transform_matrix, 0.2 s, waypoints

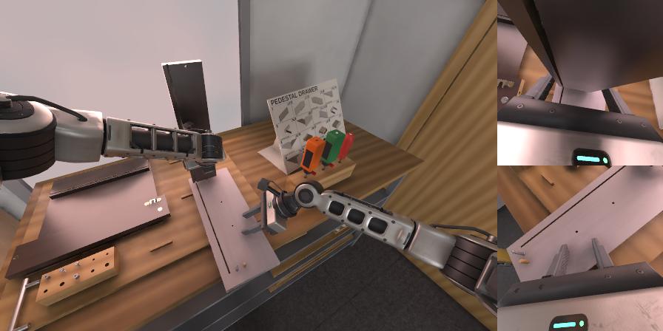R 431 -34 44, 12 72 -68, 99 -14 2, 44. L 618 98 133, 65 25 -71, 35 -94 -1, 87. Base. Camera 121 -8 541, 75 -8 -66, -10 -99 0
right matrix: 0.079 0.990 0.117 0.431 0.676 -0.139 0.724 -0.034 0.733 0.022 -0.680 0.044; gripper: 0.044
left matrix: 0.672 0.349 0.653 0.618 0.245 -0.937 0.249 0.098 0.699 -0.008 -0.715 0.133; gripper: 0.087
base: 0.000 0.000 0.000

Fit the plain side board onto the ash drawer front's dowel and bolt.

right matrix: 0.094 0.990 0.101 0.430 0.687 -0.138 0.713 -0.036 0.720 0.002 -0.694 0.036
left matrix: 0.677 0.351 0.647 0.618 0.247 -0.937 0.249 0.097 0.693 -0.009 -0.721 0.124; gripper: 0.066
